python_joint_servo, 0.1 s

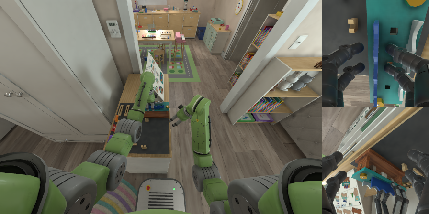R joints -6 -12 44 102 135 144 0, 505 -108 163, 34 25 -91, -71 70 -8, 100, tips 18 -58 147, 18 58 147, -18 58 147, -18 -58 147. L joints -11 31 31 48 60 -146 -109, 618 78 120, -5 -1 -100, 100 1 -5, 32, tips 18 22 147, 18 -26 148, -18 -25 148, -18 23 147. Torso joints 732. Base. Camera 120 -10 754, 62 2 -78, 2 -100 -1
right.servo_j([-0.113, -0.211, 0.767, 1.775, 2.365, 2.507, -0.002])
right.gripper.move(0.100)
right.move_thumb(0.018, -0.058, 0.147)
right.move_index(0.018, 0.058, 0.147)
right.move_middle(-0.018, 0.058, 0.147)
right.move_ring(-0.018, -0.058, 0.147)
left.servo_j([-0.197, 0.537, 0.543, 0.834, 1.049, -2.543, -1.905])
left.gripper.move(0.032)
left.move_thumb(0.018, 0.022, 0.147)
left.move_index(0.018, -0.026, 0.148)
left.move_middle(-0.018, -0.025, 0.148)
left.move_ring(-0.018, 0.023, 0.147)
torso.move(0.732)
base.move(0.000, 0.000, 0.000)

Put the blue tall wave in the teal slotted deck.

right.servo_j([-0.113, -0.208, 0.766, 1.772, 2.365, 2.506, -0.001])
right.move_thumb(0.018, -0.057, 0.147)
right.move_index(0.018, 0.059, 0.147)
left.servo_j([-0.196, 0.542, 0.534, 0.832, 1.045, -2.536, -1.912])
left.gripper.move(0.031)
left.move_thumb(0.018, 0.025, 0.148)
left.move_index(0.018, -0.022, 0.147)
left.move_middle(-0.018, -0.023, 0.147)
left.move_ring(-0.018, 0.024, 0.148)
